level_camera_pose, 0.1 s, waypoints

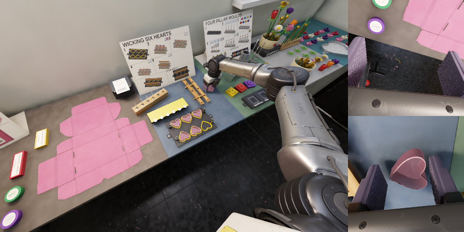R 230 595 594, 0 100 0, 87 0 49, 56. L -603 357 49, 0 100 0, 79 0 61, 94. Camera 1400, 0 85 53, 100 0 0
R557649399500600500587500549056 L349589262500600500579500561094

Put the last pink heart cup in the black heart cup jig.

R557649399500600500587500549039 L349589262500600500579500562094
